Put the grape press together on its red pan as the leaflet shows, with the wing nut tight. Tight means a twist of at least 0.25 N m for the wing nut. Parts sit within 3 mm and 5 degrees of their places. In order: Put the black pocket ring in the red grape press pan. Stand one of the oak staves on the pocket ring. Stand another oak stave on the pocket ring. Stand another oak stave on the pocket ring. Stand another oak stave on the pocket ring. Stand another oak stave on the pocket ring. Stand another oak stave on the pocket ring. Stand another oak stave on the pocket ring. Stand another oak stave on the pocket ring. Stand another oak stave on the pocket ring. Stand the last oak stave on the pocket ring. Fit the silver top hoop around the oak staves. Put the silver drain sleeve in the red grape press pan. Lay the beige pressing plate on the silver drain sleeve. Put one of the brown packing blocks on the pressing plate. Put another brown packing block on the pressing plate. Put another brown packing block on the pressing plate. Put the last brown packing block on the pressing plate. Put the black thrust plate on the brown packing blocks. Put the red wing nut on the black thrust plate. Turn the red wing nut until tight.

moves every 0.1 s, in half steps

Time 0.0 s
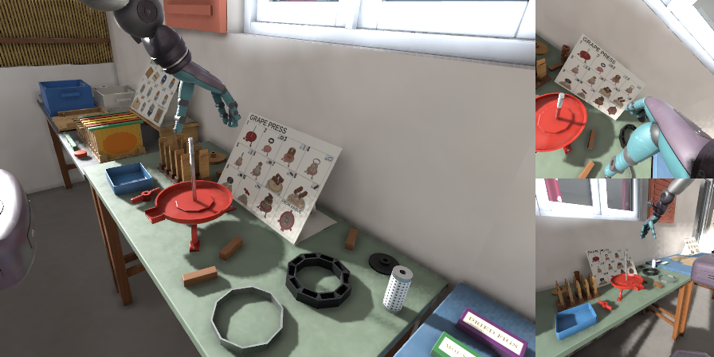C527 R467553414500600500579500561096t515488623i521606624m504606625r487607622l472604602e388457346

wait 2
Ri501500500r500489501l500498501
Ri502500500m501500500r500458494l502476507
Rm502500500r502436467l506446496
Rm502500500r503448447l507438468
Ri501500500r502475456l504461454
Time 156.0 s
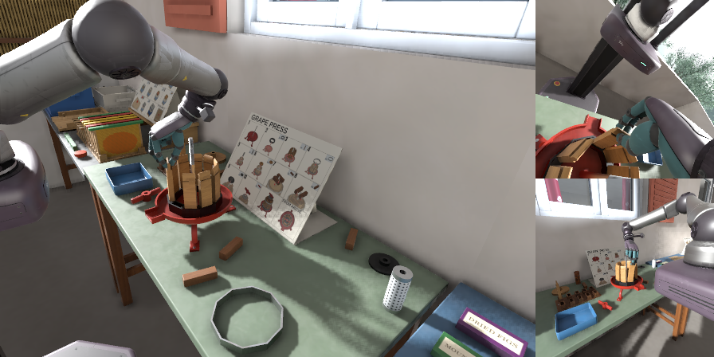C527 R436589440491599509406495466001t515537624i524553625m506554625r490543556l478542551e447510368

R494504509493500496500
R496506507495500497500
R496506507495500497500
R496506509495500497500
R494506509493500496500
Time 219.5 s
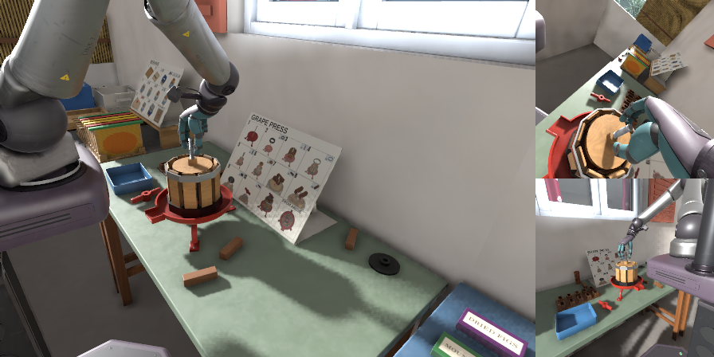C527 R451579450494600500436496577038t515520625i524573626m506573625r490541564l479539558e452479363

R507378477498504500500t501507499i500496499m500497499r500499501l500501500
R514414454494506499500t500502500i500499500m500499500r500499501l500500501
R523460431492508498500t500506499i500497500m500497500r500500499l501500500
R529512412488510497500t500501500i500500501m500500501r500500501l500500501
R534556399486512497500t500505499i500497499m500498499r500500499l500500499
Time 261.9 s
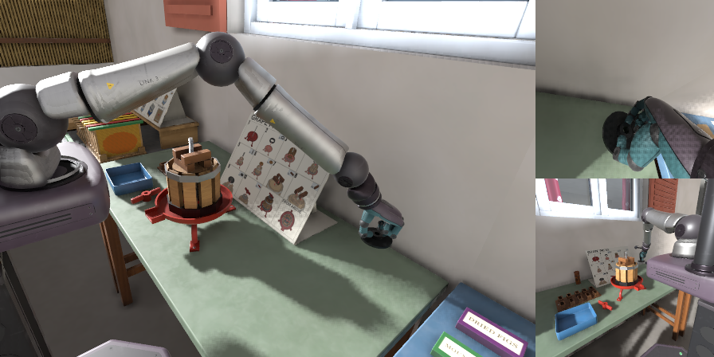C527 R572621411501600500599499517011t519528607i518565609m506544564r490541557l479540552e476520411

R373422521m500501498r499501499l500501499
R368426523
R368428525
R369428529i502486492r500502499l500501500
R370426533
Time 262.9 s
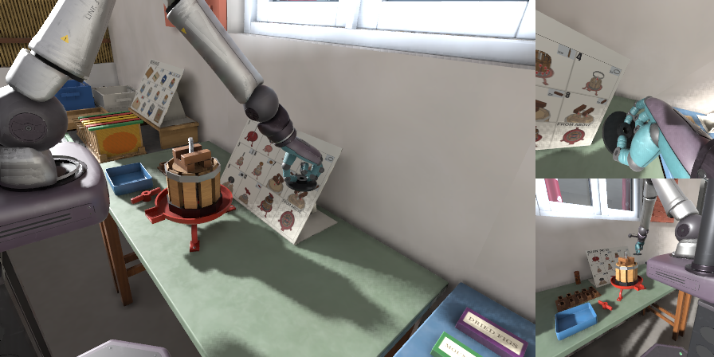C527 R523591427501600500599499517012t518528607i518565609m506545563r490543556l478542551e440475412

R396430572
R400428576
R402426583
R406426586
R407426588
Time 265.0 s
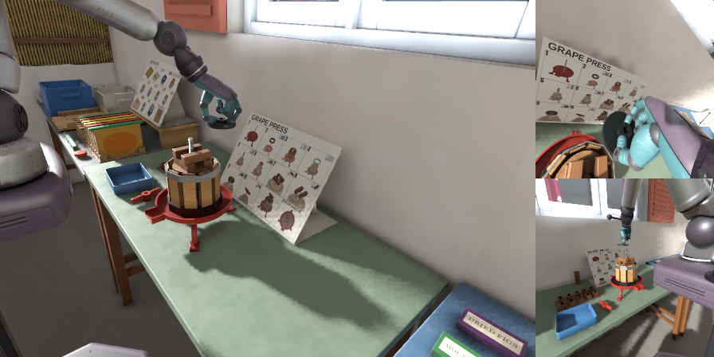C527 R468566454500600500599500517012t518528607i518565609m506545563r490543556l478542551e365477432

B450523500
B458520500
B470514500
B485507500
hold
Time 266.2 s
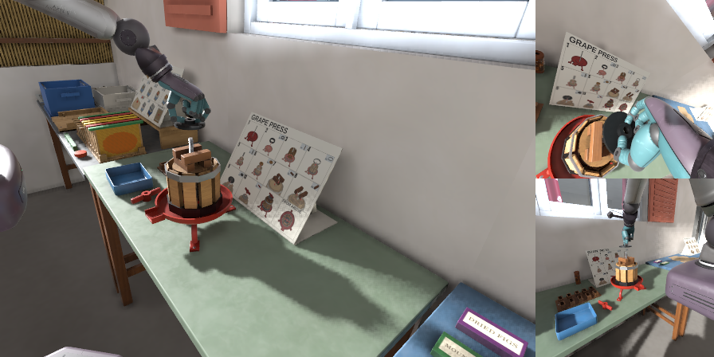C527 R451566450500600499599500517012t517528607i517565609m506545563r490543556l478542551e345477428

R498504491
R499518494502500500500
R499532496
R500536498
R498528498
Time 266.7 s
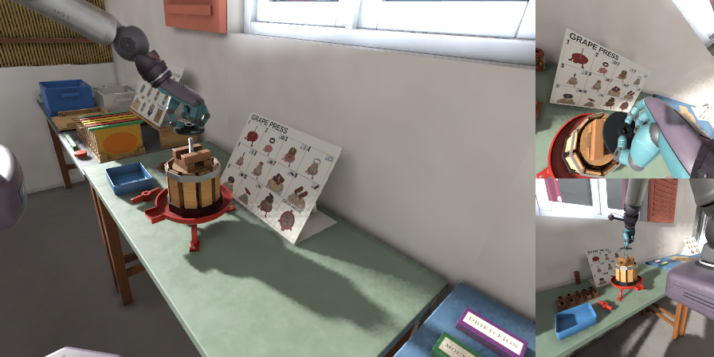C527 R450570450500600500599500517012t517528607i517565609m506545563r490543556l478542551e347477427

hold
hold
hold
hold
R500506498498500498500
R502512498
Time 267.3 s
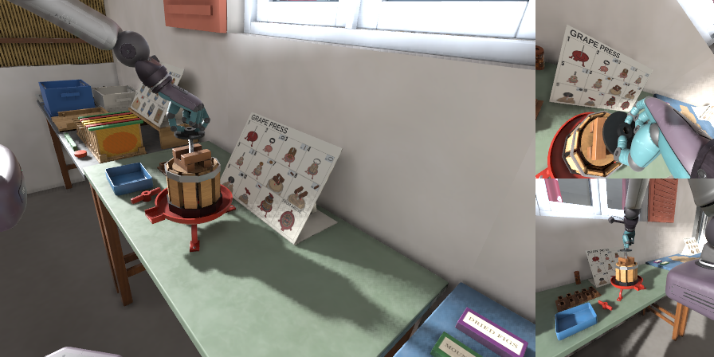C527 R450572450501600500599499517012t517528607i517565609m506545563r490543556l478542551e348477428

R502512498
R503506497500500498500
hold
Rt499511496i503485491
hold
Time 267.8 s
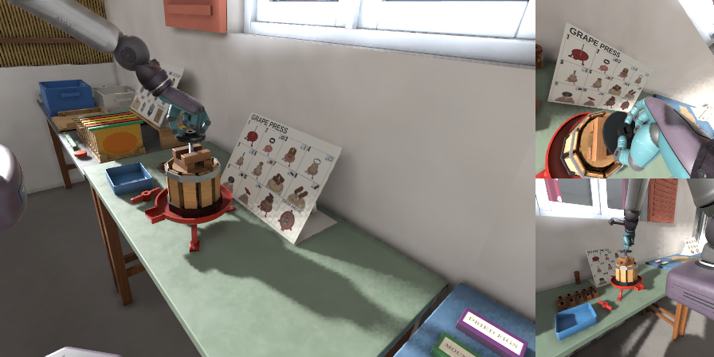C527 R451574449502600500599498517012t517528607i517564609m506545563r490543556l478542551e348477429

hold
hold
R498498500
hold
R500500500
R500504498
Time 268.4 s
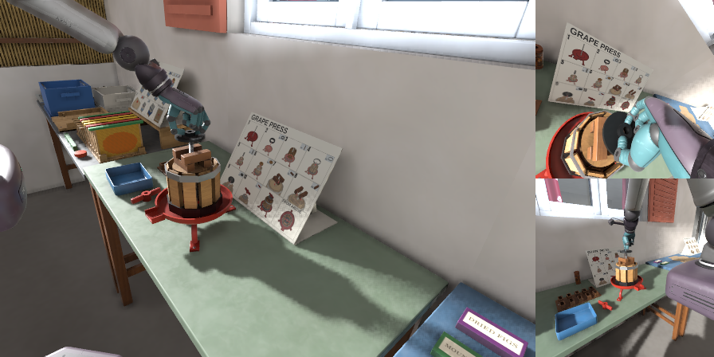C527 R450574450502600500599498517012t517528607i517564609m506545563r490543556l478542551e348477429

R500508498
R500512498
R500512498
R500510498
hold
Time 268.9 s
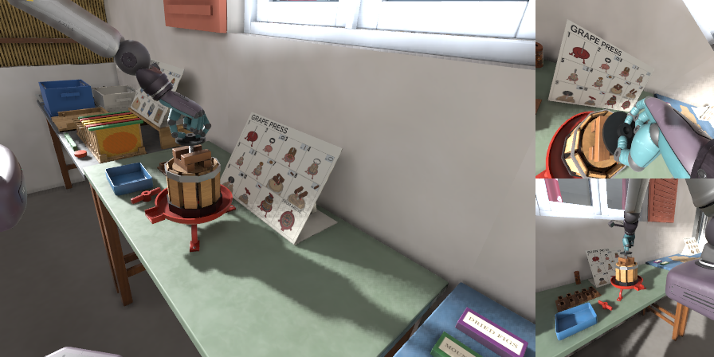C527 R451576450502600500599498517012t517528607i517564609m506545563r490543556l478542551e350478429

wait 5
R501498496
hold
hold
hold
hold
R498516498
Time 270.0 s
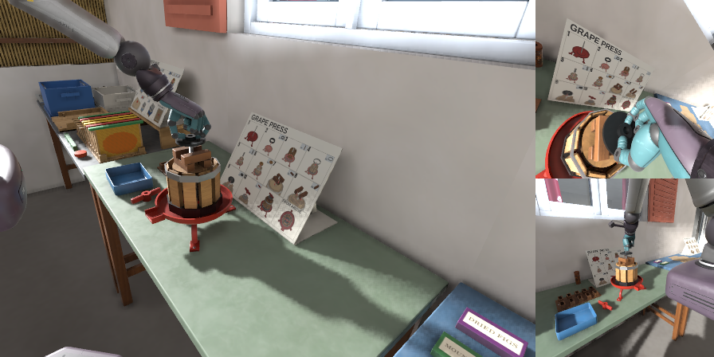C527 R451576449502600500599498517012t517528607i517564609m506545563r490543556l478542551e350478429

R498534498t500508497i503488493
R498540498t500503499i501496498
R500532498t500499500i500501500
R500518498t500496501i499503500
Rt499494500i499505500
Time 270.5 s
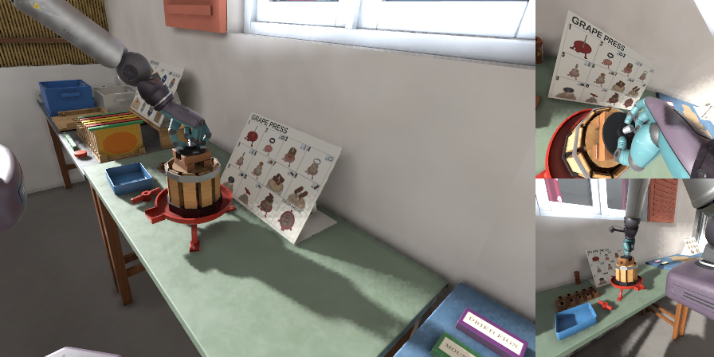C527 R451582449502600500599498517014t517526608i518566609m506545563r490543556l478542551e354478430

Rt500493499i499508499m500499505r500498503l501498502
Rt500497500i499505499m500498507r500497504l500499503
Rt500500499m500498508r500499505l501498506
Rm500500506r500499503
R498490500i500499500m500500504r500500502l500500502
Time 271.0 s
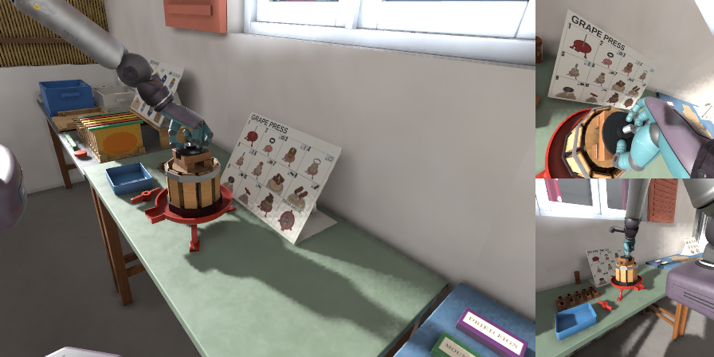C527 R451583449502600500599498517021t516521607i517572608m506543571r490541561l479539556e354478430

R500470500m500501505r500500502l500500502
R500446500m500501505r500500502
R500428500m500501504r500500502l501499503
R498424498m500501500r500500502e453500490
R498432498m500500498r500500502e461500492
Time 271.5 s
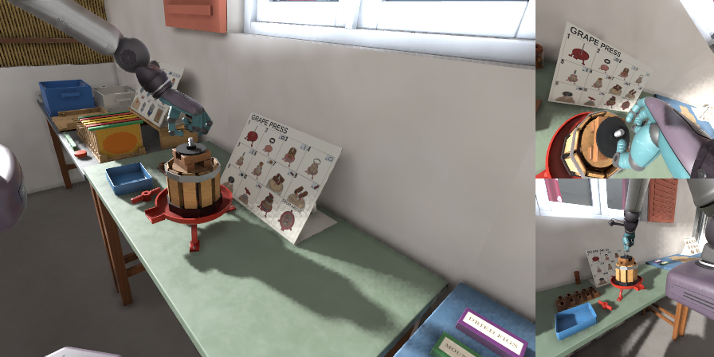C527 R451573450502600500598498517021t516522606i517571608m506544576r490541564l479539559e348477428

R500450498r500500502e473502494
Re487500495
hold
R500496498
hold
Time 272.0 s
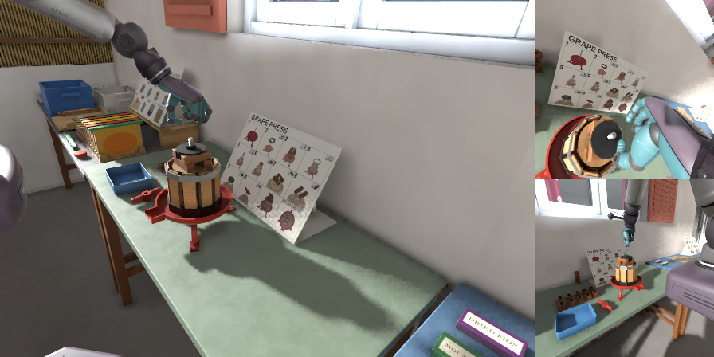C527 R451567450502600500599498517021t516522606i517571608m506544574r490540566l479539560e345477427

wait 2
Rt501498504i500504506m500500504
Rt502490513i501514514m499502520
Rt501478517i504526516m499523542
Rt500471512i504525510m500555545
Rt500476505i505518503m501554530
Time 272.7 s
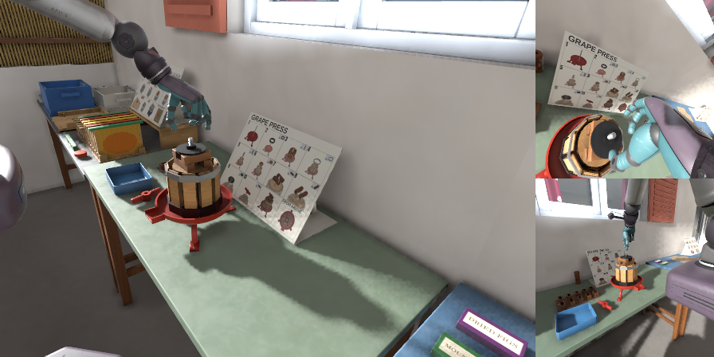C527 R451567449502600500599498517064t518501623i519597625m505564616r490540566l479539560e345477427

Rt499488500i504508500m501541509
Rt498495499i503504499m501518500
hold
hold
hold
hold
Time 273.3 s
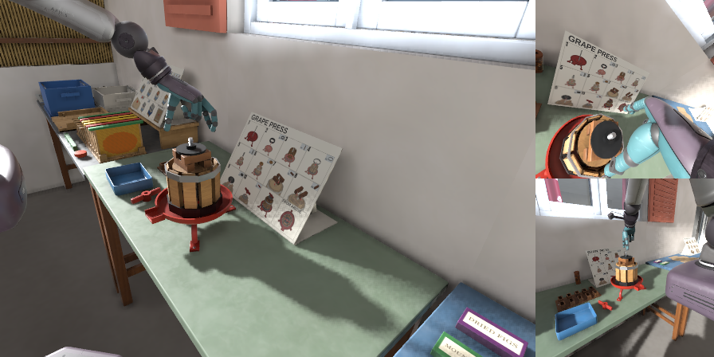C527 R451567449502600500599498517096t515488623i523602625m506606626r490540566l479539560e345477427

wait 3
R498488508500504500500
R496480520500506500500
R492494545500512500500
R489522571500518500500t500510502i501496500m500494500
R485554599500526500500t500517502i501490500m500488500
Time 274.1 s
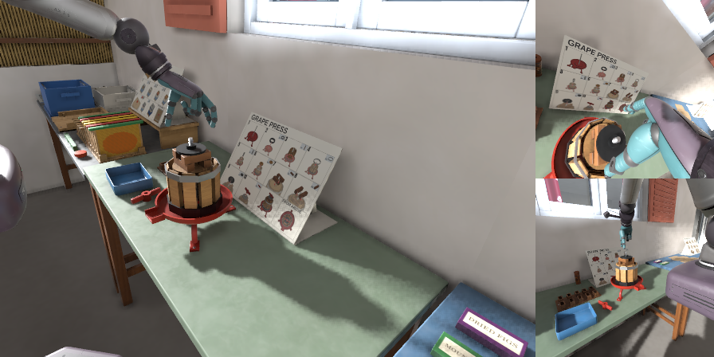C527 R450566455502600500599498512096t515490623i523601626m506605626r490540566l479539560e341483433

R482574621500534500500t500515501
R474588629500538500500t500510500m500489500
R464598627502540500500t500509500i500493499m500488500
R444606609502544500500t499512500i500490500m500488500
R424612586502546500500i500489500m500488500e459646540
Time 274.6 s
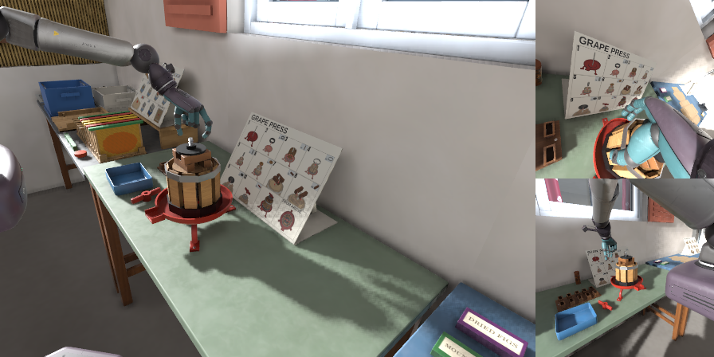C527 R444583480501600499599498486061t515510625i524586626m506586626r490540566l479539560e334513451

R401612550502548500500t500502500i500495500m500495500e439626515
R383608520502546500500t500501500i500495500m500495500e429606497
R373600489502544502500t500500499i500499499m500499499e417582478
R370594468502540502500t501509499i499495500m500495499r500500498l500501498
R376594459502536502500t500502500i500498500m500498500r500499500l500500499
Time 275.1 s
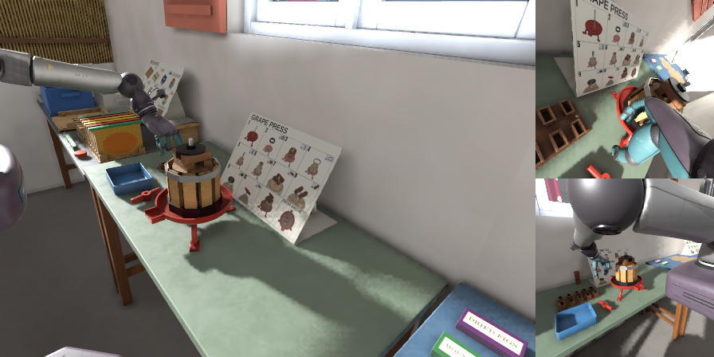C527 R421605485501600500590499456047t515516624i524579625m506578625r490540566l479539560e320534451

R386596459502532500500t501509499i499494500m500494499r500500498l500500498
R409602466500526500500t500497500i500501500m500501500r500500501l500500501
R436602476500518500500i500501500
R465596484500512502500e491556494
R483584492e502550500
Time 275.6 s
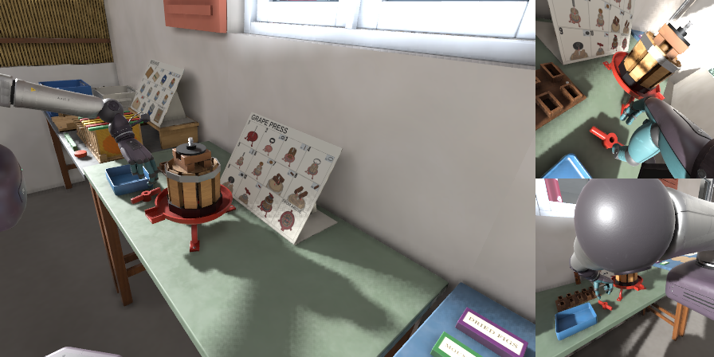C527 R404625479501600500581499441045t515517624i523577625m506577625r490540566l479539559e310545445

R493556494e504540501
Re502520500
hold
R500502498
hold
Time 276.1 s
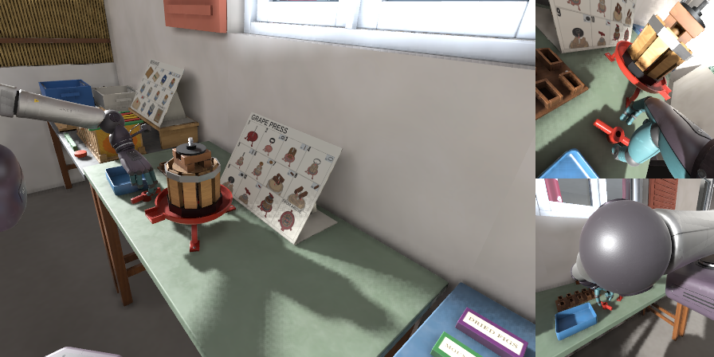C527 R403632479500600500580500440045t515517624i524577625m506577625r490540566l479539560e310550446

hold
R500510500t500503500i500499500
R500522500500502500500t500508500i500496500m500497500r500500499l500500499
R500530500t500503500i500499500m500499500r500500501l501500500
R500530498t500507499i500496499m500496499r500500498l500500499
Rt500503500i500495500m500496500r500500501l500500501
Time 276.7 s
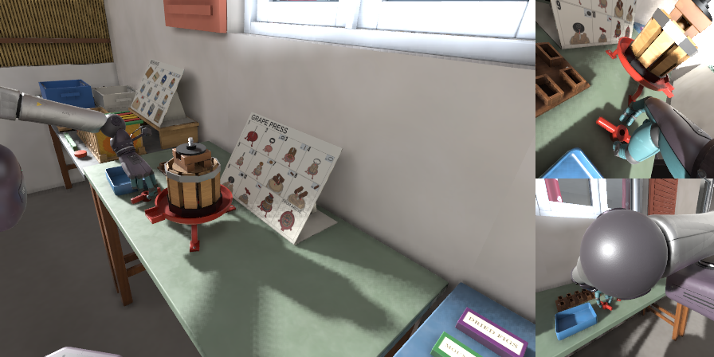C527 R403636479500600500579500439038t515522624i523574625m506575625r490540566l479539559e311552446

R500510498
Rt500502501m500497501r500500501
Rt500503500i500495500m500496500
Rt499504500i500495500m500496500
Rt499500500i500495500m500495500
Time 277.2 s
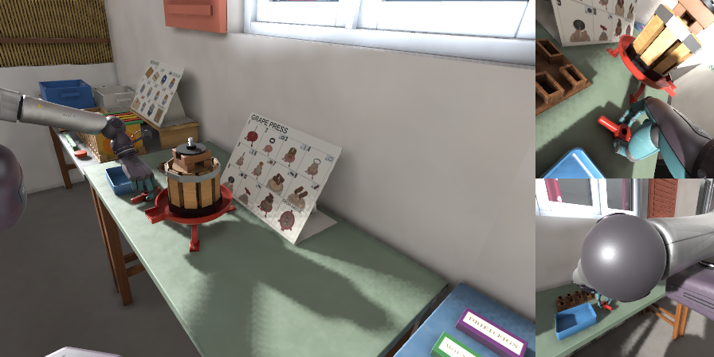C527 R403637479500600500579500439027t515526624i524567625m506569625r490540566l478539560e312553446

Ri500495500m500496500
Ri500499500m500496500
Rm500498500
Rt501507498i500498499l501500499
Rt501512498i499495499m500497499r500500497l501500497
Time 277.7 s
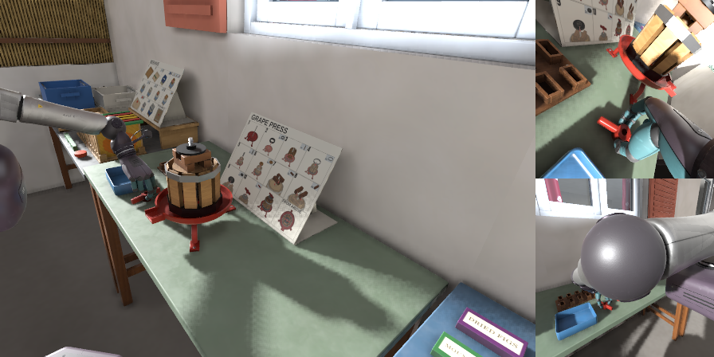C527 R403637479500600500579500439024t515526624i524564625m506565625r490540566l479539560e312553446

R498494498t501512497i499494498
R500466498m500495498r500500497
R500430498t501511497i499493498r500500497l501500497
R502386498500498500500m500494497e485438495
R507356497498492500500t501512497r500500497e482424488
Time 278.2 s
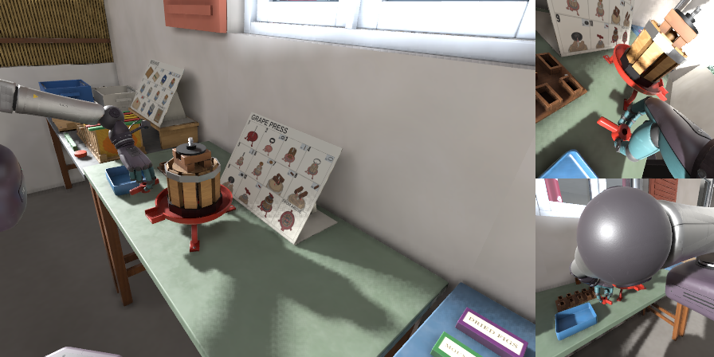C527 R403626479500600500580500440022t515527624i524563625m506565625r490540561l480539555e310547446

R519340498500480500500t501514497i499492498m500493498r500500497l500500498e483410484
R533336497500464500500l500500498e491400484
R554350497500444500500r500501497l500500498
R570368497500428500500m499493497l500501498
R580394497498416500500
